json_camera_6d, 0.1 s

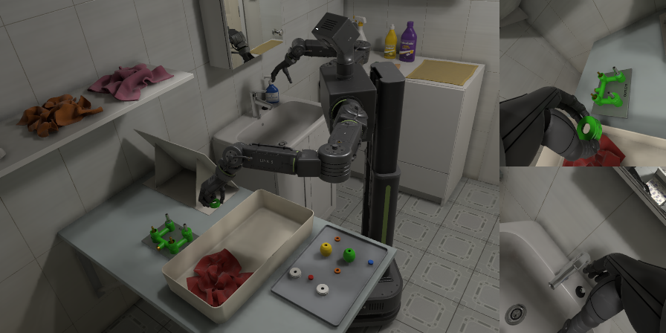R 166 -442 2126, 11 83 55, -89 -16 42, 81, tips 13 -10 103, 18 89 104, 3 90 105, -11 90 102, -24 88 86. L -117 117 1353, 12 82 55, 99 -16 3, 31, tips 13 -17 104, 20 -61 105, 6 -60 105, -8 -36 48, -18 -35 43. Base. Camera 1038, -11 -82 -55
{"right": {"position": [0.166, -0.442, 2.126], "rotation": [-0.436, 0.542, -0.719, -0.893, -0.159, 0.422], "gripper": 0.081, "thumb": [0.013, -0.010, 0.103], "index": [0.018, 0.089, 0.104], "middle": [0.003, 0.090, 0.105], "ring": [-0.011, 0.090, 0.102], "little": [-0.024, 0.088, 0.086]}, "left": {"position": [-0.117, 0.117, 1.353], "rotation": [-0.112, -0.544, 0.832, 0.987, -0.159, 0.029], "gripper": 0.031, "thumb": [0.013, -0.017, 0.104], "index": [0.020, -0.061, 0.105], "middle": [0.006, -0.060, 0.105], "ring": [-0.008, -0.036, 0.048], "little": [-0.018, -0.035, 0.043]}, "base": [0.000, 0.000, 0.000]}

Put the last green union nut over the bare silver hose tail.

{"right": {"position": [0.166, -0.442, 2.126], "rotation": [-0.436, 0.541, -0.720, -0.893, -0.159, 0.421], "gripper": 0.081, "thumb": [0.013, -0.010, 0.103], "index": [0.018, 0.089, 0.104], "middle": [0.003, 0.090, 0.105], "ring": [-0.011, 0.090, 0.102], "little": [-0.024, 0.088, 0.086]}, "left": {"position": [-0.117, 0.116, 1.353], "rotation": [-0.112, -0.544, 0.832, 0.987, -0.157, 0.030], "gripper": 0.016, "thumb": [0.014, -0.028, 0.102], "index": [0.019, -0.056, 0.104], "middle": [0.006, -0.056, 0.104], "ring": [-0.008, -0.035, 0.048], "little": [-0.018, -0.035, 0.043]}, "base": [0.041, 0.015, -0.108]}
